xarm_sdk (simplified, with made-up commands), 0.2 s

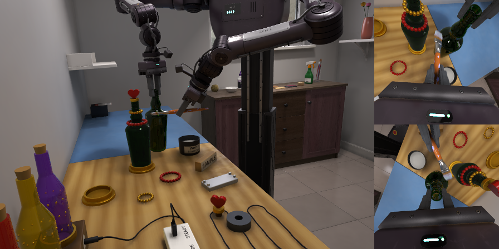R 330 -289 266, 0 0 -100, 99 -12 0, 26. L 344 -173 200, 1 -61 -79, -94 -28 20, 10. Base. Camera 1203 327 429, -84 -47 -27, -47 88 -6
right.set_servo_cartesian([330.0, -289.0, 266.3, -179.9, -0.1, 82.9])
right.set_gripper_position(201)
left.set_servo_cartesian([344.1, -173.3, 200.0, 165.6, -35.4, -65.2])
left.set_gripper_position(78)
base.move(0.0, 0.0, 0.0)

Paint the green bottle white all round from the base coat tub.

right.set_servo_cartesian([330.2, -289.6, 267.4, -180.3, 0.0, 56.4])
right.set_gripper_position(0)
left.set_servo_cartesian([341.8, -170.8, 199.3, 165.7, -35.1, -65.5])
left.set_gripper_position(0)
base.move(0.0, 0.1, 0.0)
